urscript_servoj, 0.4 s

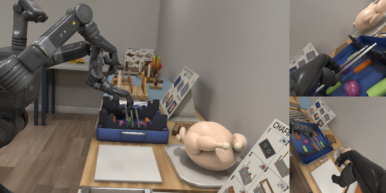R joints 112 67 -63 107 99 -94 19, 422 -294 1182, 0 0 -100, 90 43 0, 32, tips 15 23 124, 23 71 125, 7 70 126, -10 40 66, -21 39 60. L joints 115 22 -120 116 37 -71 110, 523 36 947, 34 -1 -94, -94 6 -34, 7, tips 15 -36 124, 21 -59 125, 5 -58 125, -12 -56 121, -28 -55 109. Torso joints 254. Base. Camera 488 -1456 1349, 8 97 -21, 99 -6 8
servoj([1.9587, 1.1620, -1.1016, 1.8617, 1.7194, -1.6334, 0.3352]) # right
rq_move(169) # right
set_thumb([0.015, 0.023, 0.124]) # right
set_index([0.023, 0.071, 0.125]) # right
set_middle([0.007, 0.070, 0.126]) # right
set_ring([-0.010, 0.040, 0.066]) # right
set_little([-0.021, 0.039, 0.060]) # right
servoj([2.0096, 0.3806, -2.0947, 2.0329, 0.6423, -1.2409, 1.9278]) # left
rq_move(236) # left
set_thumb([0.015, -0.036, 0.124]) # left
set_index([0.021, -0.059, 0.125]) # left
set_middle([0.005, -0.058, 0.125]) # left
set_ring([-0.012, -0.056, 0.121]) # left
set_little([-0.028, -0.055, 0.109]) # left
set_torso([0.254])
set_base([0.000, 0.000, 0.0000])

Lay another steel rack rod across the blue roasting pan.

set_thumb([0.015, 0.024, 0.124]) # right
set_little([-0.021, 0.040, 0.060]) # right
servoj([1.9599, 0.3930, -2.1086, 2.0346, 0.5731, -1.2380, 1.9612]) # left
rq_move(255) # left
set_thumb([0.015, -0.051, 0.119]) # left
set_index([0.021, -0.051, 0.122]) # left
set_middle([0.004, -0.055, 0.124]) # left
set_ring([-0.012, -0.055, 0.121]) # left
set_base([0.000, 0.000, 0.0001])
